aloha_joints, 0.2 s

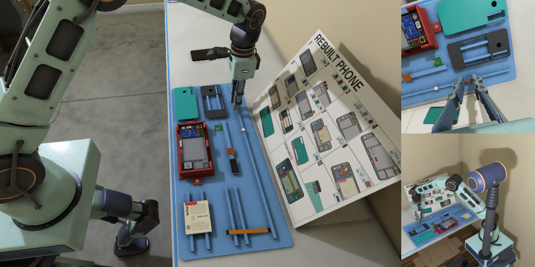R joints -33 42 -4 79 4 60 28, 531 296 40, -1 0 -100, 0 100 0, 23. Torso joints 307. Camera 369 -263 578, 4 63 -78, 99 -11 -3
[-0.579, 0.737, -0.075, 1.377, 0.063, 1.040, 0.490, 0.17, 0.307]

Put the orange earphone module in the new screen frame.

[-0.581, 0.738, -0.076, 1.386, 0.061, 1.025, 0.491, 0.17, 0.307]
